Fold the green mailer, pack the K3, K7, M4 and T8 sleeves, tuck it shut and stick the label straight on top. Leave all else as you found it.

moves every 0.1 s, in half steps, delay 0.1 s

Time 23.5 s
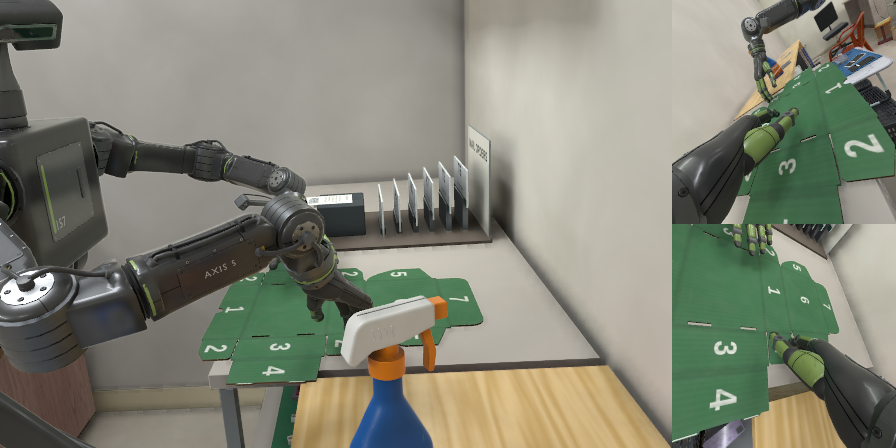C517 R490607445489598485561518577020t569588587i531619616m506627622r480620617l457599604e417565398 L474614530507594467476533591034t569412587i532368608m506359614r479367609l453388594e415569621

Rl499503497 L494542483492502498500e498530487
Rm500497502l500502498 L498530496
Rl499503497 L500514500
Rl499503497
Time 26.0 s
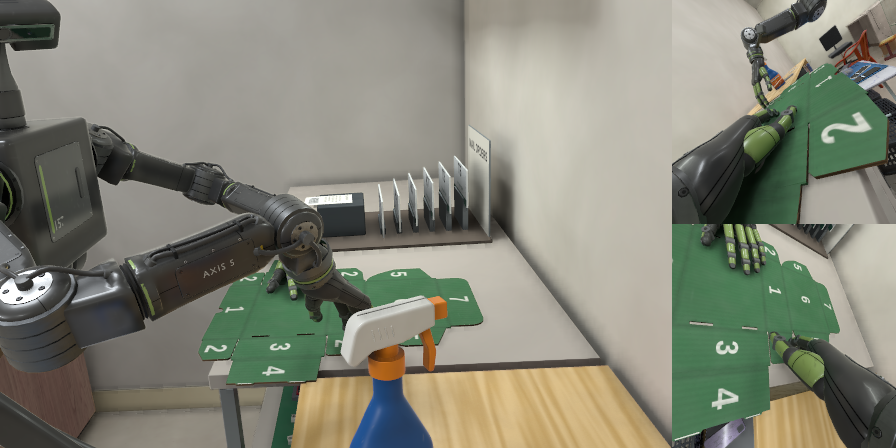C517 R490607445489598485561519577021t569588587i531619616m505628622r480620617l457599604e417565398 L473625524509589455480546586032t569410583i532368608m506358613r479367608l453388594e414581617

R501476494498494503500l499503497 L498536503t500510511
R501468482498486503500l500502498 Lt500510511m499508506
R497478468500474504500m500500501l499503497 Lt500511511r500505504
R494494462501468505500m499502499l499503497 L498536503t500511511i500503503
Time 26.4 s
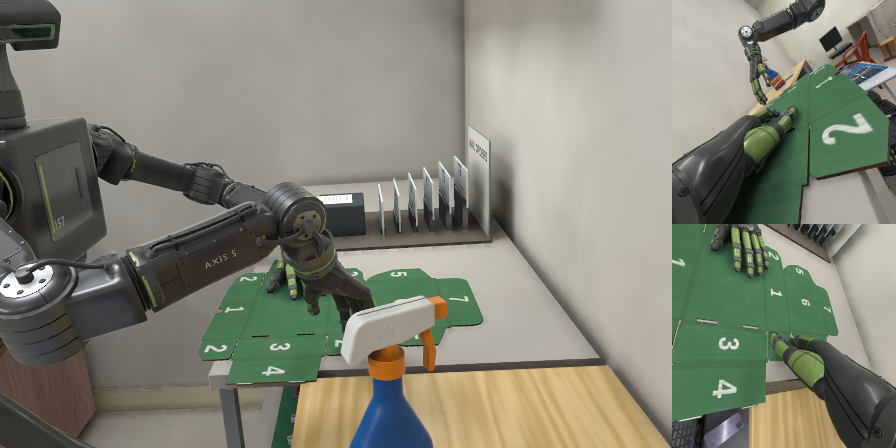C517 R489602443488598483555521581019t569588587i531619616m507624624r480620617l457599604e418563399 L473625524508589454480546586031t569410584i532369608m506359614r479367608l453388594e414581617

R495500460501466505500m499502499
R495502460500464504500m499502499l499503497 Lt500512512r501505504
R496502463500464504500l500502498
R497508473500472504500l499503497e506492506 L500536504
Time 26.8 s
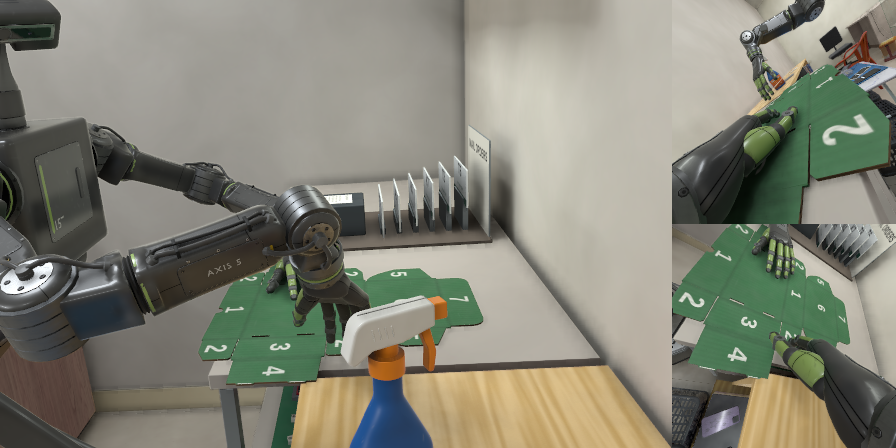C517 R488602434490598481531522592021t569588587i531619616m506627623r480620617l457600604e419562399 L473624524508589454480546586032t569411585i532369609m506359614r479367609l453388594e414581617

R498522487499482502500l499503497e505496503 Lt500512512i500502502
R499524497499492502500l499504497e502506504 Lt499512513i500502501m499507505
R502514501l500502498e501506503 Lt499513513
Rl499503497
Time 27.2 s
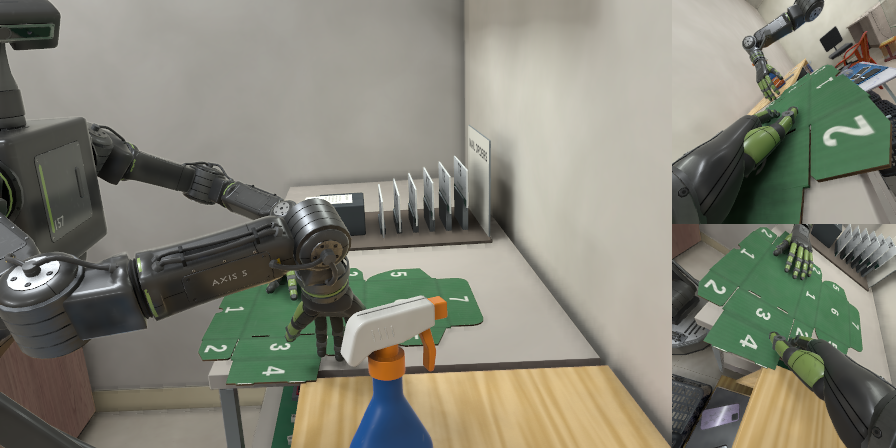C517 R487606431490597480520522595021t569588587i531619616m505627623r480620617l457600604e420562400 L473624524508589454479546586032t569411585i532369609m506359614r479368609l453388594e414580617

Rl499503497 L500536504t500513512m499506504r501504503
Rl499504497 Li500501501
R503506499l499502498 Lt500513513r501503503
R502510501l499503497 Li499500500
R502500501500500500500l499503497 Lt500513512
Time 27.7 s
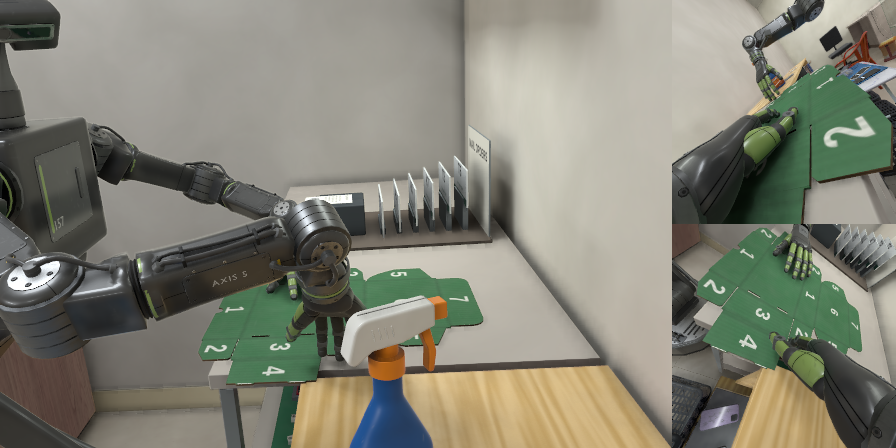C517 R488606431491598480520521596021t569588587i531619616m506627623r480620617l457599604e420562400 L473624524508589455479546586032t569412586i532369609m506360614r479368610l453388594e414580617

Rl499504497 L500536504
Rl499503497 Lt501513512
Rl500502498 Lt500512512m499505504r500503502
Rl499503497 Lt500512512i501500500
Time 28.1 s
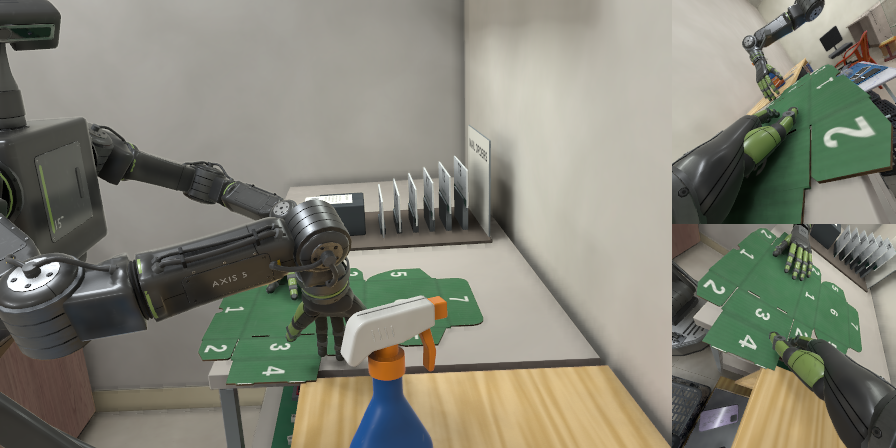C517 R488606432491598480520521596021t569588587i531619616m505628623r480620617l457599604e420562400 L473624524508589455479546586032t569412585i532369608m506359614r479367610l453388594e414580617

Rl499503497 Lt501513512
R503500499499500502500l499504497
R501500503l499503497
R501500505l500502498 Lt502513512r501503502
R503502506l499503497 Li500499500
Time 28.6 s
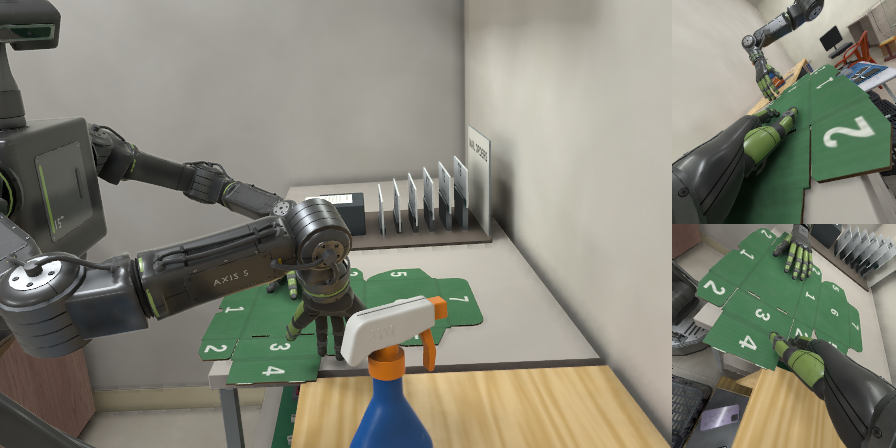C517 R487606432490597480520522595021t569588587i531619616m505628623r480620617l457600604e420562400 L473624524508589455479546586033t569412585i533369608m506359614r479367609l453388594e414580617

R504500509l499503497 Lt503513511
R504500509l499504497 Lm499505504
R504500509l499503497
R502500508l500502498 Lt503513511m499506504r500504502
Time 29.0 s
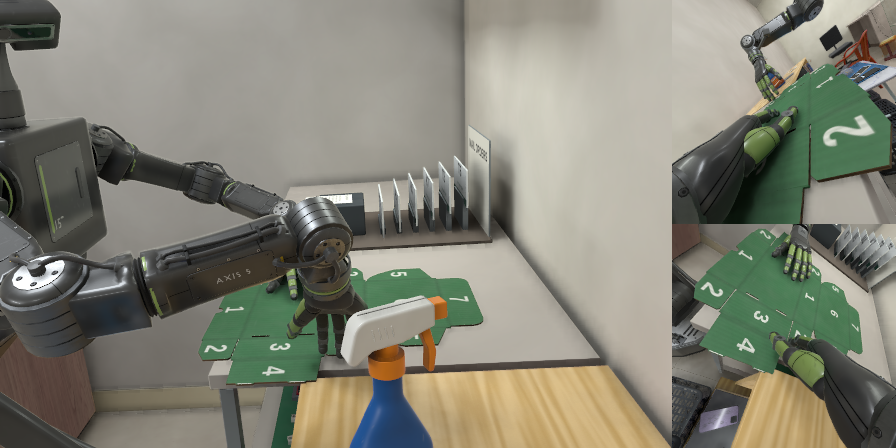C517 R488606434490597480520522595021t569588587i531619616m506627623r480620617l457600604e420562401 L473624524508589455479546586033t570411584i533367608m506358614r479367609l453388594e414580617

R502502508m500501499l499503497 Lt504514511
R503502506m500503498l499503497 Lt504514510i499501500
Rl499504497
R502500501m500506497l499503497 Lt506513509i499502500
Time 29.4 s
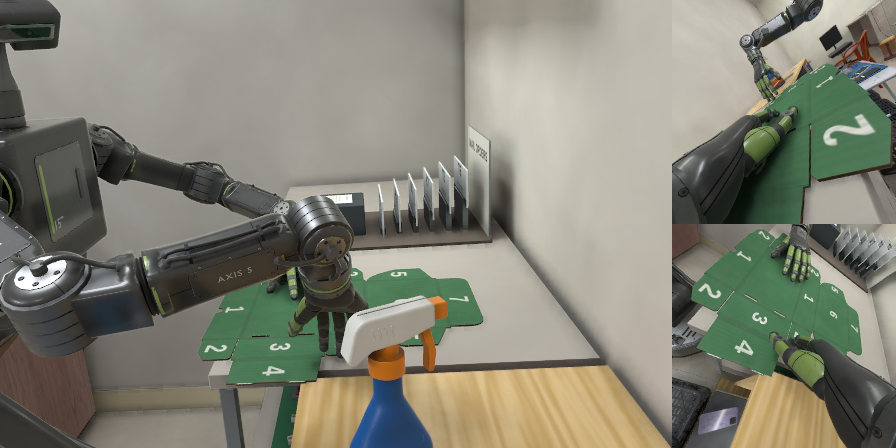C517 R488605435490598480520522595019t569588587i531619616m506623624r480620617l457600604e421562401 L474624524508589455479546587033t569411584i532368608m506358613r479367608l453388594e414580617

Rm500507497l500502498 Lt504513510r499504503
Rl499503497 Lt504513510
Rm500508496l499503497 Lt505513510m498507505r499504504
R501502503l499504497 Lt504513510m497507505
Rm500508496l499503497 Li500501501
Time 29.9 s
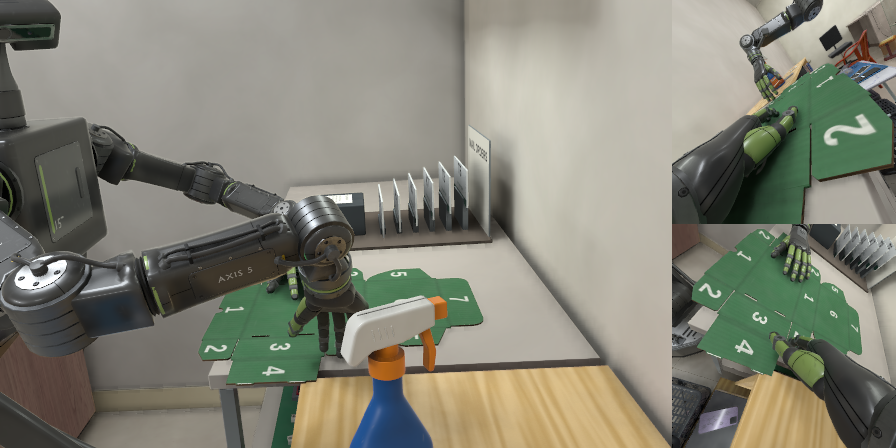C517 R488605434490597480520522595019t569588587i531619616m506624624r480620617l457600604e421562401 L474624524508589455479546587033t570411584i532368607m507358613r479367608l453388594e414580617

Rm500509495l499502498 Lt504514510
R501500503503500499500l499503497 Lt504512510r499504503
R501496503505500499500m500510495l499503497 Lt506514510i500500501
R501492503508500498500l500502498 Lt506515510
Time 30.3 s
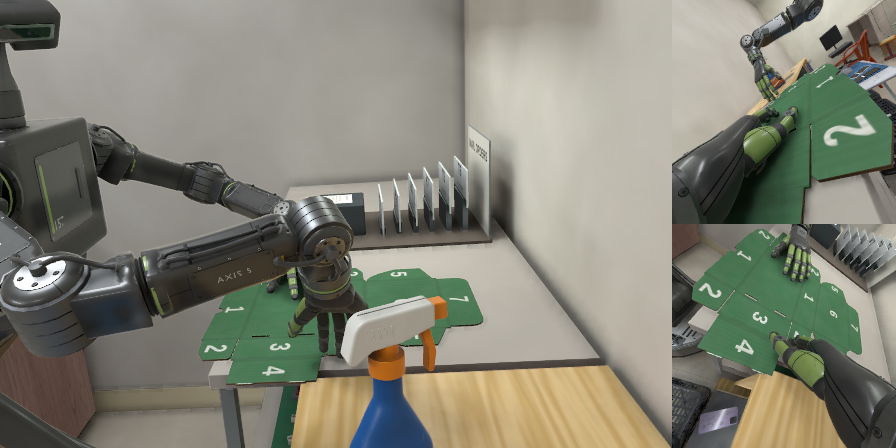C517 R488606434490597480521522595020t569588587i531619616m506625624r480620617l457599604e420563401 L474624524508589455479546587033t569412584i532369607m506359613r479367609l453388594e414580617

R501488505511500497500m499510494l499503497 Lt504513510
R500488507511500497500l499503497 Lt503513510i501501501m497507505
R500488507511500497500m499511493l499504497 Lt504513511
R501488510514500496500 Lt504513511
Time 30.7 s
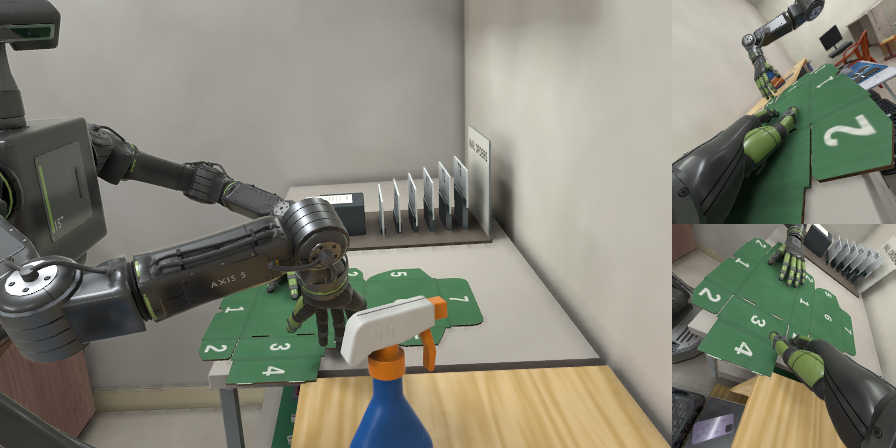C517 R488604434492599487521515597020t569588587i531619616m506625624r480620617l457599604e419563399 L474624524508589455479546587033t569412584i532368608m506359614r479367609l453388594e414580617

R502488513515500497500m500512493l499503497 Lt502511511r499504503
R503488515515500497500l500502498
R503490518514500496500m500514493l499503497 Lr499504503
R502490524514498496500m499514492l499503497 Lt502512510i500501501m497506505
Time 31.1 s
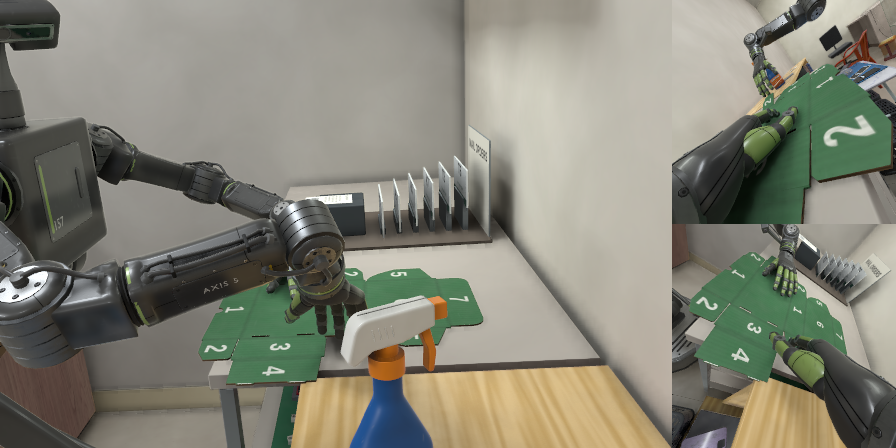C517 R488601435494600496522505597019t569588587i531619616m506624624r480620617l457599604e418564398 L473624524508589455479546587033t569411585i532368608m505359614r479367609l453388594e414580617

R503494527514498499500m499515492l499504497
R502500533514500499500m499514492l499503497 Lm498506505
R504506537514500499500m498508495l500502498 Lt501510510
R505504540514502496500m497500500l499503497 Lt502512510
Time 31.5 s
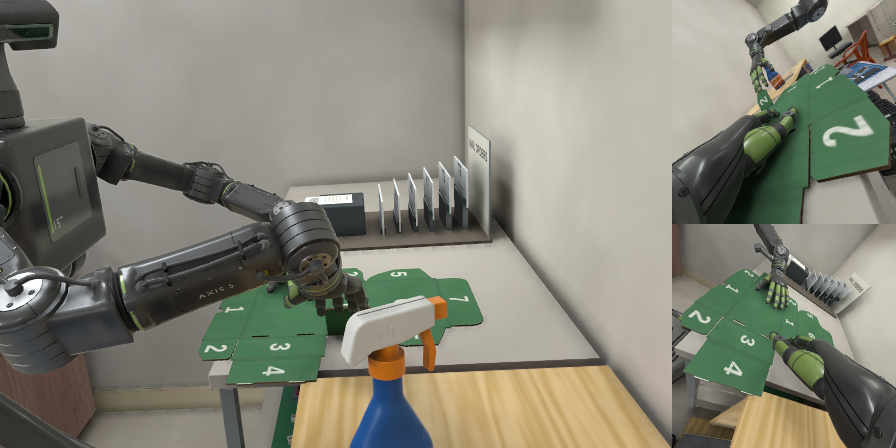C517 R488599441497600508522492597026t569588587i531619616m507638616r480620617l457600604e417566398 L473624524508589455479546587033t568411585i532368608m505359614r478367609l453388594e414580617

R504502544513502498500m498497502l499503497 Lt502511510
R502508548507500500500m499495503l499504497 Lt501511510i500501500
R503516550m500494503l499503497 Lt501511511m499507505
R504522549496500500500m500493504l499502498 Lt501510511r500504502
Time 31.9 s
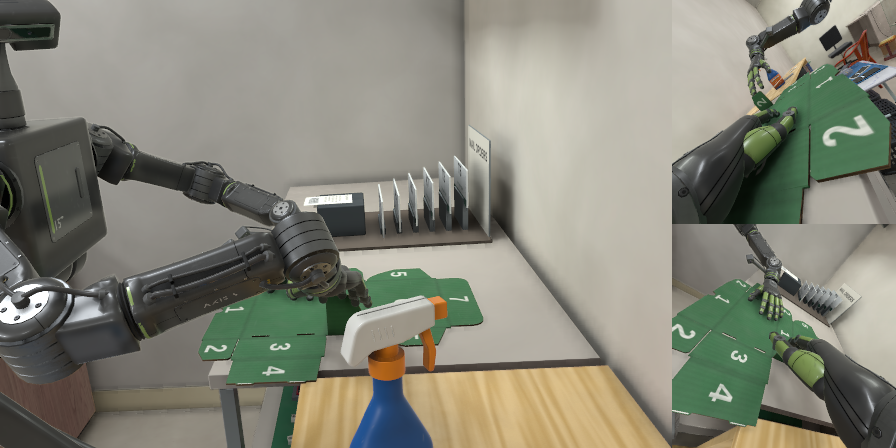C517 R488600450499598517522483596025t569588587i531619616m504636617r480620617l457600604e417569399 L473624524508589455479546587033t568411585i532368608m505359614r478367609l453388594e414580617

R505526547492500502500m501492505l499503497 Lt500510511r501504502
R505530540491500504500m501490506l499503497e515504518 Lt498508510
R504532530489500503500m501489506l499504497e513500514
R503532518490500501500m502488506l499503497 Lt497508510
